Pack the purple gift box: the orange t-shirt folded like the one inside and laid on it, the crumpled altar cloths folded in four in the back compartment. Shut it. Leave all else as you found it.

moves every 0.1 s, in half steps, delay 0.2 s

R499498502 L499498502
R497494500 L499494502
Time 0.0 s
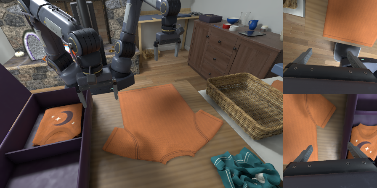C538 R460589356500600500406500465110e403511406 L534577429500600500406500465110e498502497

R497480500e500482500 L497480500e501482498
R497464500e500464500 L497464500e500464500
R499450502e500454500 L499450502e500454500
R499444502e500456500 L499444502e499456502
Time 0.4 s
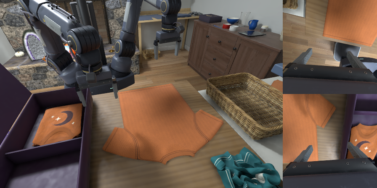C538 R460585356500600500406500465110e403508407 L534573429500600500406500465110e498499497

R499450502e500456500 L497448500e500458500
R496456502e500458500 L496456502e500458500
R497458500e500458500 L497458503e501458498
R497460500e501460498 L499460502e501458498
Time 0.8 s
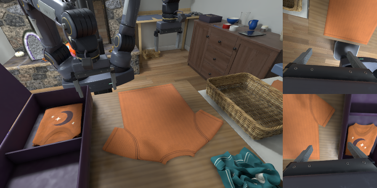C538 R460575356500600500406500465110e403499407 L534563429500600500406500465110e497490497

R499472502e503462497 L497470500e503458497
hold
hold
R497498500
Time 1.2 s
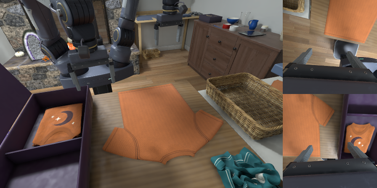C538 R460569356500600500406500465110e403491406 L534557429500600500406500465110e498482497

L499496502
hold
B501501500
B503508497
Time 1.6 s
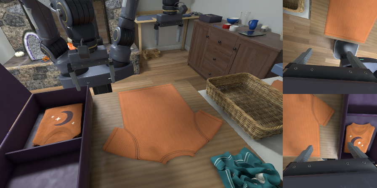C538 R460569356500600500406500465110e403492406 L534558429500600500406500465110e498482497

B508520494
B513533490
R506500502 B517543486
B520551483
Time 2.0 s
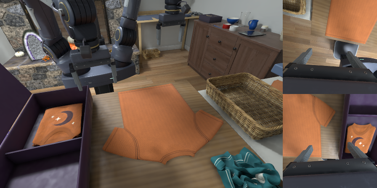C538 R465569355500600500406500466110e410492406 L540557427500600500406500466110e506482495

B523557481
B525561481
B525560481
B523558481
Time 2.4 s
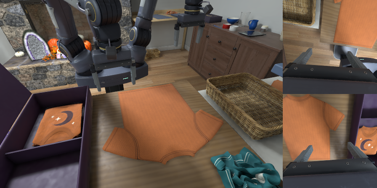C538 R484569352500600500404500471110e431492406 L563558420500600500404500471110e531482490

B520550483
B517543486
B513533490
B508520494
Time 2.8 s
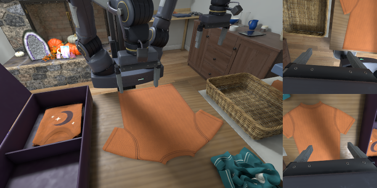C538 R501569348500600500403500476110e451491405 L583557413500600500403500476110e555482484

hold
hold
hold
hold
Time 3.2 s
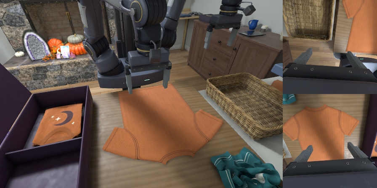C538 R505569347500600500403500477110e455491405 L588557411500600500403500477110e561482483

hold
hold
hold
R494498501500500500496 L493498502500500500497
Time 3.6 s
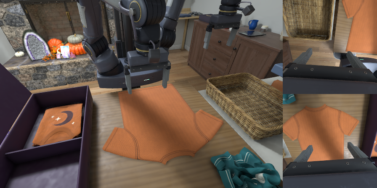C538 R505569347500600500403500477110e456492405 L588558411500600500403500477110e561482482

R485500496 L478500502
R475504490500500500492 L458504502500500500493
R464506484 L439506502
R461506481500500500495 L432508502500500500496
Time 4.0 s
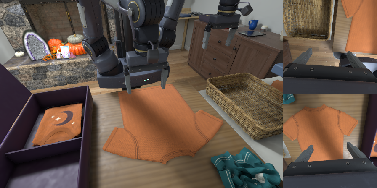C538 R503569346500600500403500477102e454492404 L584558411500600500403500477103e560482484

R459508480 L426510502
R458512482500500500494 L423514502500500500495
R455514479 L418516503
R455516479498500499493 L415520501500500500495
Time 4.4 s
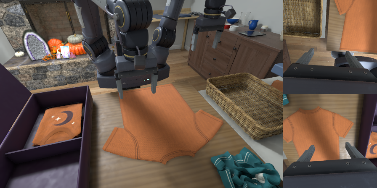C538 R495572342499600500403500477091e451492403 L569561411500600500403500477094e560483486

R455518479 L412522501
R455520479500500500493 L408526500499500502494
R456524478 L405528500
R459526480500500500493 L406530499499500502494
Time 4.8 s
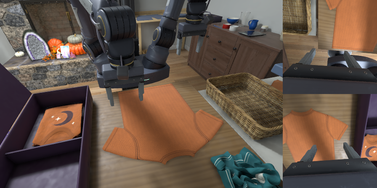C538 R486576337500600500403500477077e447492401 L551566411500600500403500477083e561483485

R461528481 L405534500
R463530483500500500493 L405536500500500500494
R467532486 L406536499
R473532489498500499492 L407538497500500500493
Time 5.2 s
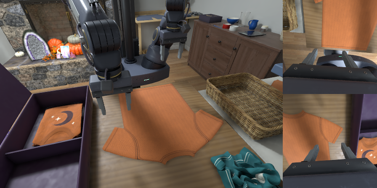C538 R478582333500600500403500477063e444494398 L531573411501600500403501477071e563482475

R476532491 L409542498
R481532492500502500496 L412544498499500502494
R484536495 L413548496
R488536496500500500496 L416550496499500502494
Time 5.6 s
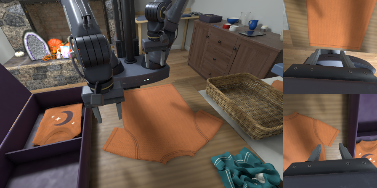C538 R473589330500600500403500477051e443496395 L512582410501600500403501477058e561483456

R490538497 L420552497
R491542498499500502496 L423556497500500503495
R493542499 L428556496
R493544499500500500497 L431556496500500500495
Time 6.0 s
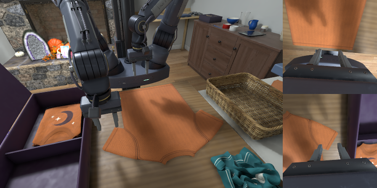C538 R470597329500600500403500478043e443499391 L495593409501600500403501477047e551486437

R493544499 L434554496
R496540499498500499497 L441552496499500502496
R499538502 L447550499
R499536502 L453546498499500502497
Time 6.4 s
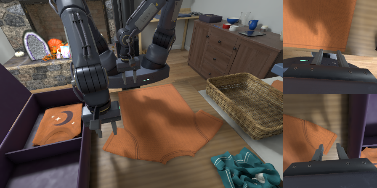C538 R469607328500600500403500478037e444503388 L481605408501600500403501477038e535492424

R499534502 L458542497
R499528502 L464536497e460528473
R500514503 L480520499e478518482
R502504501500500500497
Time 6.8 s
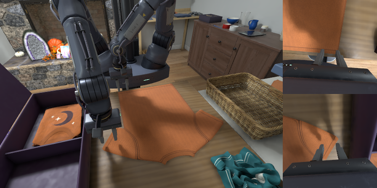C538 R468614328500600500403500478037e445506385 L472614407500600500403500477035e524497417

R502498501500500500497
hold
hold
hold
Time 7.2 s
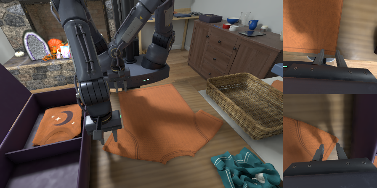C538 R469615328500600500403500477034e445506385 L471615407500600500403500477035e523498417

hold
hold
hold
R502496504 L500498503
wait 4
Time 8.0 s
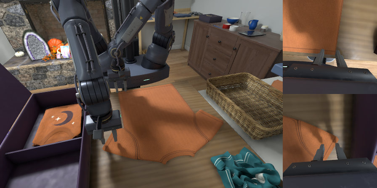C538 R469615329500600500403500478034e445506385 L471615407500600500403500477035e523498417

R502502501 L500502503
R500506503 L500506503
R499508502 L503508503
R499508502 L503510503
R502508501 L502510501
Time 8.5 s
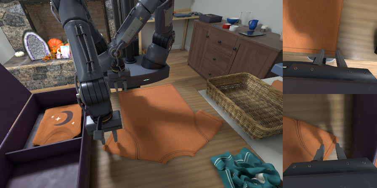C538 R469616329500600500403500477034e445507384 L472616408500600500403500477035e523498416

R502508501 L500508503
R502508501 L500508503
R500508503 L500508503
R500508503 L502508501
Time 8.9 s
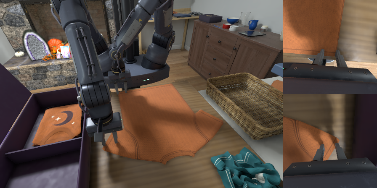C538 R469618328500600500403500477034e446508384 L472618408500600500403500477035e521499416

R500508503 L502508501
R502508501 L502508501
R500498503 L502498501
hold
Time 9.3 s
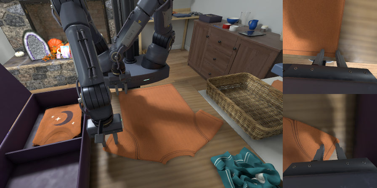C538 R469619329500600500403500478034e446508383 L472619408500600500403500477035e520500415

hold
hold
hold
hold
hold
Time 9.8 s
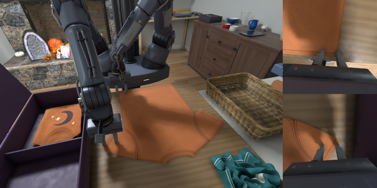C538 R469619329500600500403500477034e446508383 L472619408500600500403500477035e521500415

R500500500 L500500503
R500502500 L500502503
R500504503 L500504503
R500504503500500500496 L502504501500500500495
R503502503
R505504504500500500490 L505504504500500500490
R505504504 L506504502
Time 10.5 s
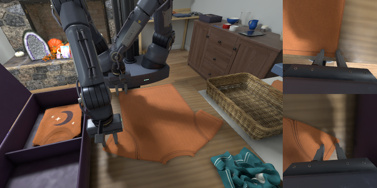C538 R469619329500600500403500478030e446508383 L472619408500600500403500477035e520500415

R505504504500500500496 L506504502500500500490
R507504503 L506504502
R507504503500500500494 L505504504499500502495
R507504503 L507504503
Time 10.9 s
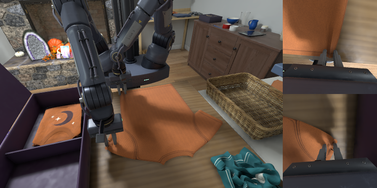C538 R469619329500600500403500478020e447508383 L473619408501600500403501477020e521500415

R507504503500500500495 L506504502500500500495
R509504505 L507502503
R507502503500500500497 L506504502500500500497
R506504505 L507504503
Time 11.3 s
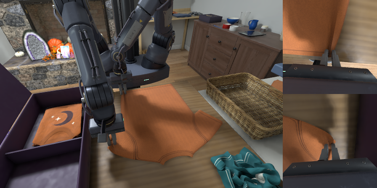C538 R471619329500600499403500478010e448508383 L474619408500600500403500477010e521499416

R506504505 L507504503
R509502505 L507504503500500500495
R509504505 L507504503
hold
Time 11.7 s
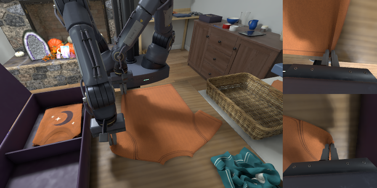C538 R472619329500600499403500478005e448508383 L475619408500600500403500477004e522499416

hold
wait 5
R505484504502500501500 L505498504500500503500
R509466505499500504500 L506492502499500504500
R513452506498500506500 L506488502498500506500
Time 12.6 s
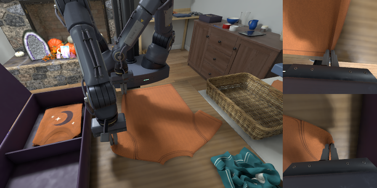C538 R472619329500600500403499478005e449508384 L475619408500600500403500477004e523498416

R517450508498500506500 L505484504498502506500
R521452506498500506500 L506484505498502506500
R526456506499500507500 L507486503498500506500
R534458509499500507500 L510486503499500507500
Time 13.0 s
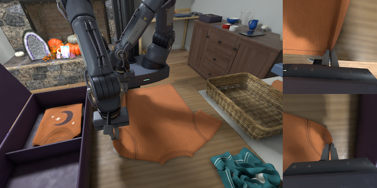C538 R475610330496600499403496478005e451504388 L476617409496600499403496478003e527496418

R538462510498500506500 L512488504499500507500
R541466513498500506500 L513488506499500507500
R544468512499500507500 L513488506498500506500
R548472513499500507500 L515490504498500506500
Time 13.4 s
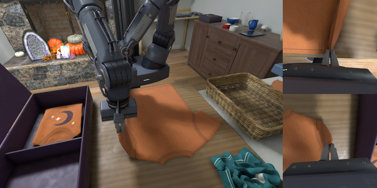C538 R482602332491600498403491478005e456501392 L479614409491600498403491478003e532494420

R550476512498500506500 L515492504498500506500
R551480513499500504500 L515492504499500507500
R554486516499500504500 L516494505499500507500
R554490516498500506500 L516496505498500506500
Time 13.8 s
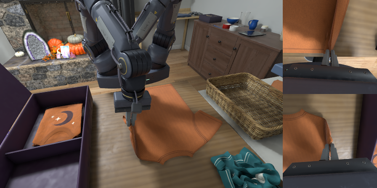C538 R492596334486599497403486478005e463502394 L481612410487599497403486478003e537492423

R557494515498500506500 L518496507498500506500
R554500516499500507500 L516498505498500506500
R551504516 L516500505498500506500
R532504511 L510500503499500504500
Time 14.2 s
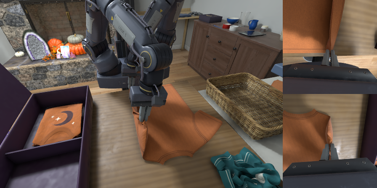C538 R504594337482598496404482478005e471505396 L485611411482598496404482478003e542491425

R510500503499500502500
hold
hold
hold
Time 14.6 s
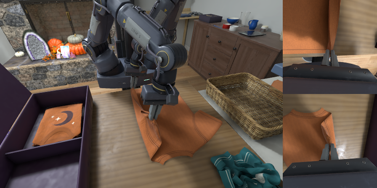C538 R510595338480598496405479478005e475507396 L487611411480598495405479478003e544491426

hold
R497500503
R496500502 L497500500
hold
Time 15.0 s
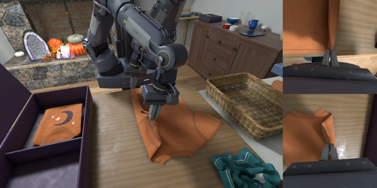C538 R509595338480598496405479478005e475507396 L487611411480598495405479478003e543491426

hold
hold
hold
hold
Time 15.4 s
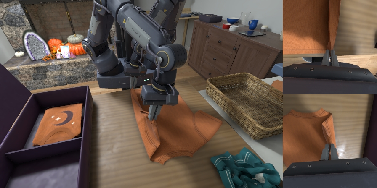C538 R509595338480598496405479478005e475507396 L487612411480598496405479478003e543491425

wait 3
R518504507499500502500 L505500504499500502500
R535510510499500504500 L511500506499500504500
R544516512499500504500 L515502504498500506500
R541518510499500504500 L513504503498500506500
R535520510498500506500 L510504503498500506500
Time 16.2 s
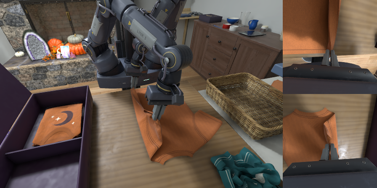C538 R515597339478597495405477478005e480510396 L489612411478597495405477478003e545491426

R534524512498500506500 L509506505499500504500
R531528510499500504500 L509506505499500504500
R528530507499500504500 L507508503499500507500
R525532507499500504500 L507508503
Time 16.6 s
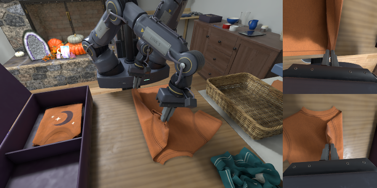C538 R522602341474596494406473478005e486517396 L491613412474596494406473479003e547491427

R522532508498500506500 L506510505499500504500
R516534505 L503510503498500506500
R512536504499500504500 L502510501498500506500
R507538503499500504500 L502510501498500506500
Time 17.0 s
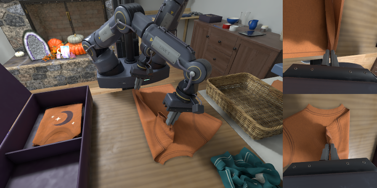C538 R527610342470595493407470479005e492524396 L492615412470595493407469479003e547491426

R503534503499500504500 L500510503499500504500
R500522503
R499508502499500502500
R499500502
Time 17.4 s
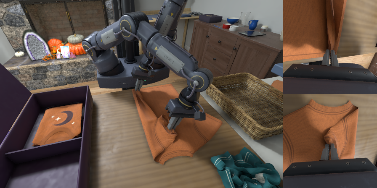C538 R529617342467594493408467479005e495530396 L493617412467594493408466479003e545492425

hold
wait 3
R499498502500500500503 L499500502500500500510
R499496502500500500507 L500498500500500500508
R500496503
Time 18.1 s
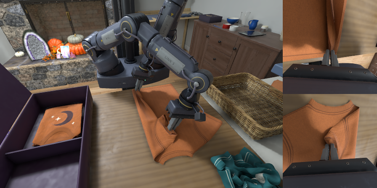C538 R529617342467594493408466479005e495530396 L493617412467594493408466479003e546492425

R502496501500500500512 L502496501499500502513
R503496503 L502496504
R503496503498500499505 L503496503500500500510
R505494504500500497500 L503498503
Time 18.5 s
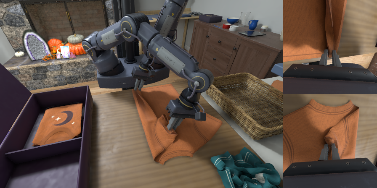C538 R529616342467594493408466479017e496531396 L493617412466594492408466479011e547491426

R506494502501500496504 L506498502500500497504
R507496503502500494500 L509498505500500497500
R510498503501500493503 L511498506501500496503
R513498506502500491500 L513498506
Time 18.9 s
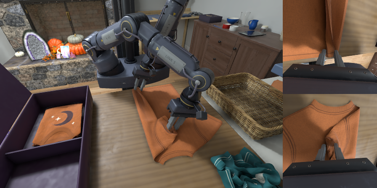C538 R531616343469595493408468479026e495530396 L495616412467594492408467479026e549491426

R516496505502500491500 L516498505501500496500
R518496507502500491500 L518498507501500496500
R519498508502500491500 L518498507502500494500
R522498508502500491500 L521498506501500493500
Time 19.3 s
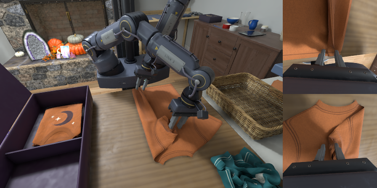C538 R534615344474596495406474478029e495529395 L498616413470595493407469479029e552491428

R525498507503500490500 L522498508501500493500
R525498510502500488500 L525500507502500491500e518502507
R525498510500500490500 L525500507502500491500e519502505
R525498510502500491500 L525500507502500491500
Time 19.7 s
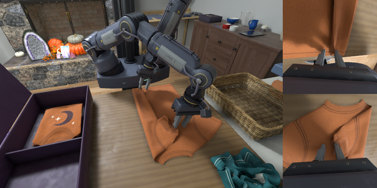C538 R539615345481598496404481478029e494530395 L503616415474596494406474479029e554491430

R525498510503500490500 L524498509502500491500
R522498508503500490500 L522498508501500493500
R519496508502500491500 L521498506501500493500
R514492508502500491500 L516494505503500493500
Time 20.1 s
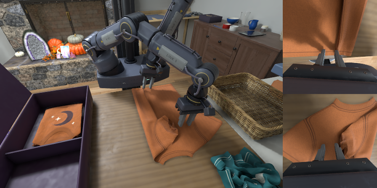C538 R545615347488599498403488478029e495530395 L508616416480598495404480478029e557490432

R511486509500500490500 L513488506503500493500
R507472511502500491500 L512478504502500491500
R506458512502500491500 L512468504500500490500
R503448513502500491500 L510458503502500491500
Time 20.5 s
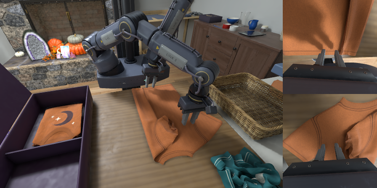C538 R548613348494600499403494478029e493527395 L512614417485599497404485478029e559489435

R501448511502500491500 L507458503502500491500
R501466508 L503472503
R499486504
hold
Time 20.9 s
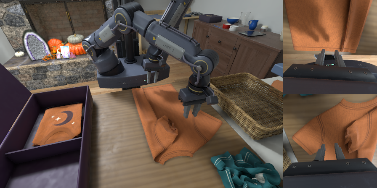C538 R549604350500600500403500478029e490521396 L514606417491600498403491478029e561486443

L499500502
hold
hold
R474498494498500499497 L504494501
R449500487498500499494 L511490499501500498503
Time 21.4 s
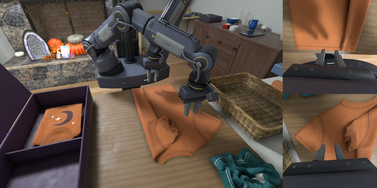C538 R549603350500600500403500478029e490521396 L514606417492600498403491478029e562486444

R436500484 L514486498
R437502485501500498495 L515484497
R442504486 L518484497500500497500
R446506487500500500496 L521484496
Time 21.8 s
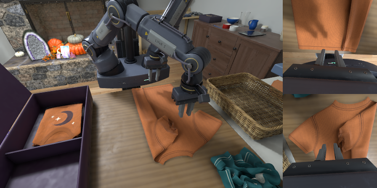C538 R539604348501600500403501478018e482514395 L517603417492600499403492478032e564486448

R449508487 L524482496
R450506488 L525480494500500497500
R449510490 L525480494
R449512490 L525480494500500497500
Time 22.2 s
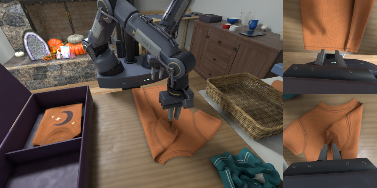C538 R528605345501600500403501478015e476511393 L522600416493600499403493478032e565485454

R452516489 L528482494
R455518489 L528482494501500496500
R462522493 L530482491
R474522497 L530482491
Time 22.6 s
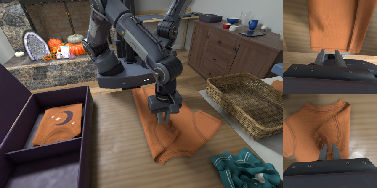C538 R518608342501600500403501478015e471509391 L528596414495600499403495478032e566484460

R490520500 L532484492500500497500
R502522501 L532486492501500496503
R512524504 L533486491
R518522507 L534488489501500496500
